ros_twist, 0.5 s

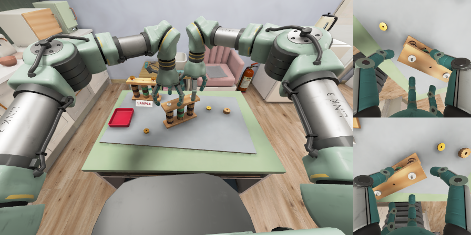R 609 -108 177, 0 0 -100, -58 -82 0, 86, tips 0 -51 147, 44 26 147, -44 25 146. L 558 4 176, 1 0 -100, 100 -9 1, 86, tips 0 51 147, 44 -26 146, -44 -25 147. Base. Camera 107 -5 534, 69 -4 -73, -6 -100 0

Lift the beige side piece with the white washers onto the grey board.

right_twist: {linear: {x: 0.002, y: -0.001, z: -0.050}, angular: {x: 0.00, y: 0.00, z: 0.00}}
right_gripper: {position: 0.076}
right_thumb: {thumb_x: 0.000, thumb_y: 0.014, thumb_z: 0.000}
right_index: {index_x: -0.012, index_y: -0.006, index_z: 0.000}
right_middle: {middle_x: 0.012, middle_y: -0.006, middle_z: 0.000}
left_twist: {linear: {x: 0.000, y: 0.001, z: -0.048}, angular: {x: 0.00, y: 0.00, z: 0.00}}
left_gripper: {position: 0.075}
left_thumb: {thumb_x: 0.000, thumb_y: -0.012, thumb_z: 0.000}
left_index: {index_x: -0.011, index_y: 0.008, index_z: 0.000}
left_middle: {middle_x: 0.010, middle_y: 0.006, middle_z: 0.000}
cmd_vel: {linear: {x: 0.000, y: 0.000}, angular: {z: 0.000}}
